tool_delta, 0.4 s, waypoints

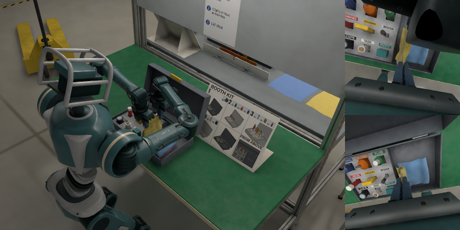R -52 1136 1319, -3 100 0, 70 2 -71, 3. L -122 1137 1251, 10 99 12, 71 1 -70, 3. Base. Camera 2094, 1 65 76, 100 -1 0

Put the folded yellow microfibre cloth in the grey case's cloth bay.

R500563565524501500501 L487562565524501504501 B500500500
